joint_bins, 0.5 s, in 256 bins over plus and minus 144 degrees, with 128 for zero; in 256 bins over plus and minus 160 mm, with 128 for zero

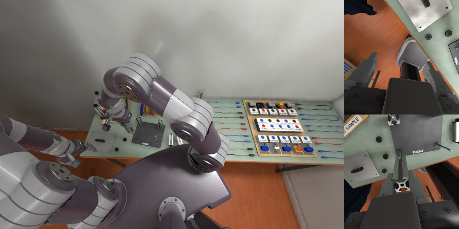R joints -40 33 16 94 1 38 72, 381 83 246, -1 1 -100, -55 -84 0, 29. L joints 28 13 33 119 0 15 -13, 310 322 216, 1 0 -100, 25 -97 0, 94. Torso joints 829. Base. Camera 3 -24 888, 45 -20 -87, -39 -92 0

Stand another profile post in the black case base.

128 129 128 128 127 127 129 56 128 128 128 128 128 128 128 255 128 128 128 128
